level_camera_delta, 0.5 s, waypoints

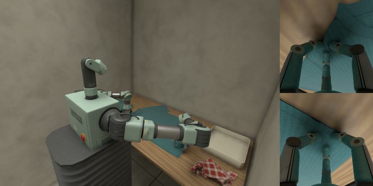R 315 715 765, 0 100 0, -70 0 -71, 26, tips 0 -21 146, 18 10 146, -18 10 146. L -116 717 1191, 0 100 0, 71 0 71, 13, tips 0 16 144, 13 -7 144, -12 -7 143. Base. Camera 1531, 1 36 93, 100 -2 0

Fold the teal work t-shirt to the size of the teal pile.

R500501500500500500474t500513495i484491493m516491493 L500500500500500500493t500495499i495503499m505503499 B500500500
